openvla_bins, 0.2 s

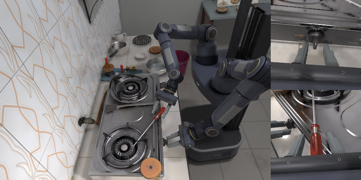R 124 127 1019, -43 90 -4, -80 -35 49, 52. L 171 261 962, -75 44 49, 6 -70 71, 34. Base. Camera 932, -11 -72 -69

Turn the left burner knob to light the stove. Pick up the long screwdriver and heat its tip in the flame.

127 129 128 128 128 128 121 127 129 128 128 128 128 79 128 128 128
